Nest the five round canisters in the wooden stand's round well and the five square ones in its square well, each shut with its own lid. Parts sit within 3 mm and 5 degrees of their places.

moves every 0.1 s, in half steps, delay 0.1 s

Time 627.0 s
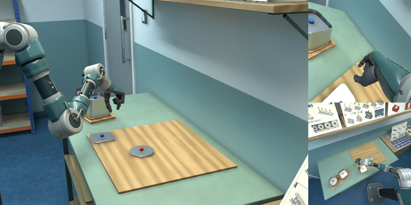C518 R453641656501600502570498572016t515525624i515569625m506544574r490540566l479539560e418622561

R551514408499508498500
R550514406498508499500
R549516409498508501500
R549518409498508501500
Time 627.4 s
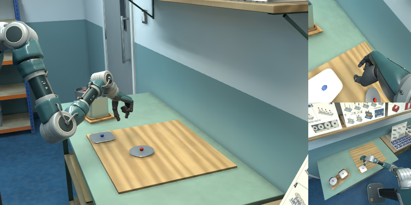C518 R464645636501600501574498568016t515525624i515569625m506544574r490540566l479539560e415618545

R549516409499508498500
R549516409499506498500
R549518411499506498500
R546522416498506499500
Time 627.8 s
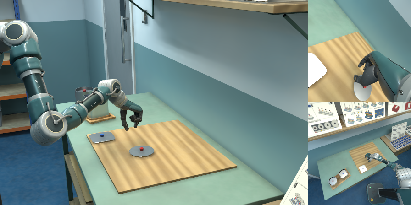C518 R475648616501600501577499564016t515525624i515569625m506544574r490540566l479539560e411613531

R542522423
R531522443500504500500
R518522464
R507514486
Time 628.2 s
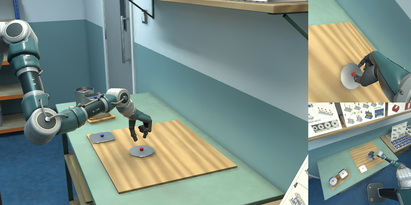C518 R484653600501600500579499561016t515525624i515569625m506544574r490540566l479539560e409608523

R501506498
hold
hold
hold
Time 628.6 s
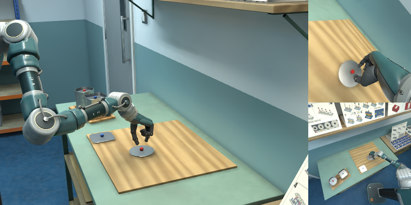C518 R486655598501600500580499561016t515525624i515569625m506544574r490540566l479539560e409608523

hold
hold
R497500505
hold
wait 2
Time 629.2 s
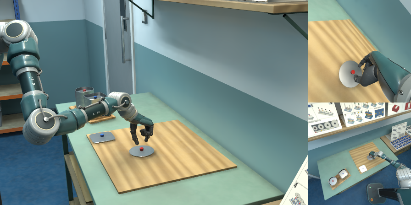C518 R485655599501600500580499561016t515525624i515569625m506544574r490540566l479539560e409608523

R499508502
R497516505
R497526505
R497532505500498500500
R497528503
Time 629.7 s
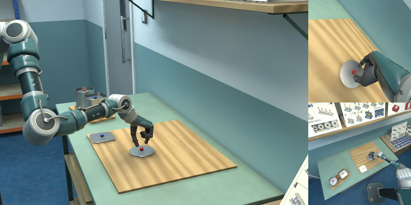C518 R485658599501600500580499561016t515525624i515569625m506544574r490540566l479539560e408609524

R496518501
R498510501
hold
hold
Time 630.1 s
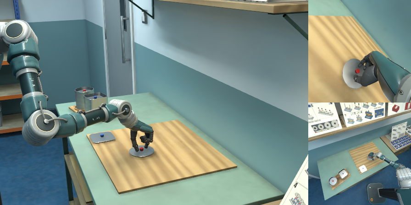C518 R485663599501600500579499561016t515525624i515569625m506544574r490540566l479539560e407610525

hold
Rt500504500i500496500
hold
Rt500504500i500496500
Rt500504500i500496500
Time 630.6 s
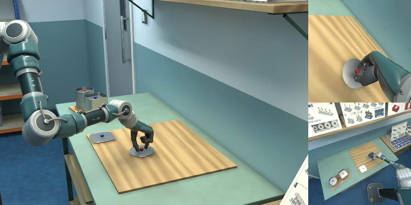C518 R485663599501600500579499561012t515528624i515566625m506544574r490540566l479539560e407610525

Rt500504500i500496500
Ri500495500
Rt500504500i500495500
Rt500499500i501495500
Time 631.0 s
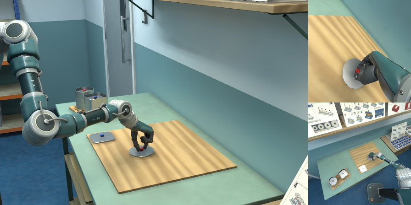C518 R485663599501600500579499561006t515532624i515562625m506544574r490540566l479539560e407610525

Rt500501500i500499500
Rt501506498i501494498m500500499r500500499l500500499
Rt501512496i501490496m500500497r500500497l500500497
Rt501514496i502488496l501500497
Rt501512496m500500497r500500497
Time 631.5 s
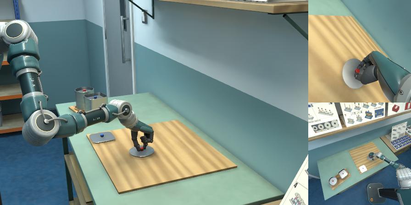C518 R485663599501600500579499561004t515533624i516559625m506544573r490540565l479539559e407610525

Rt501513496m500500497r500500497l501501497
Ri502488496m500500497
Rm500500497r500500497
Rm500500497r500500497l500500498
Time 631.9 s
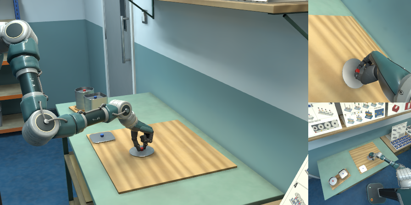C518 R485663599501600500579499561003t515533624i516559625m506544569r491540561l479540555e407610525

R499490502
R499474502m500500497r499501497l500500498
R497450503500498500500
R493426506500494500500
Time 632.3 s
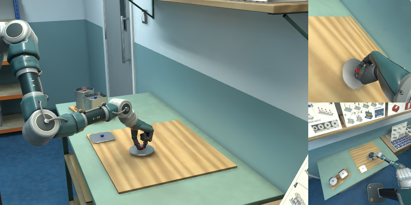C518 R485661599501600500579499561003t515533624i516559625m506544566r491540558l479540553e408610525

R487412520500492500500m500501498r500501499l500501499e535472485
R477410539500492500500
R466422560500492500500
R455442580499490502500r500502499l500501499
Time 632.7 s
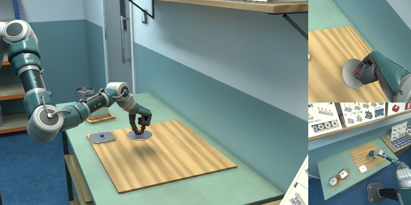C518 R483644603502600501576498565003t515533624i516559625m507545563r490541557l479541551e413605522

R445464593499488502500
R445482597500488500500
R443490597500488500500
R443492597500488500500
